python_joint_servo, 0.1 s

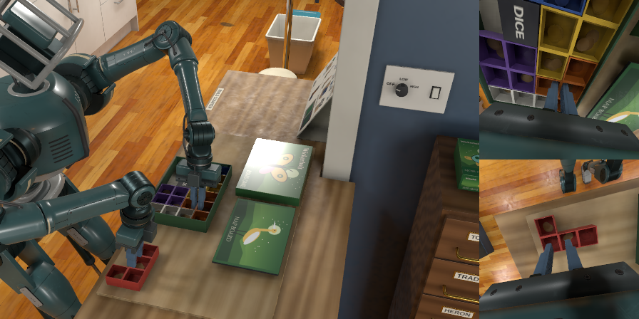R joints 116 55 -114 111 -71 87 -128, 398 -247 77, -13 0 -99, 0 100 0, 24. L joints 122 10 -132 92 -47 49 146, 465 7 41, 0 -19 -98, 100 0 0, 7. Torso joints 347. Base. Camera 846 -1043 992, -20 79 -58, 97 25 1
right.servo_j([2.017, 0.953, -1.990, 1.941, -1.247, 1.520, -2.235])
right.gripper.move(0.024)
left.servo_j([2.121, 0.167, -2.304, 1.602, -0.817, 0.857, 2.543])
left.gripper.move(0.007)
torso.move(0.347)
base.move(0.000, 0.000, 0.000)

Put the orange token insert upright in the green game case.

left.servo_j([2.120, 0.168, -2.303, 1.602, -0.817, 0.858, 2.539])
left.gripper.move(0.019)
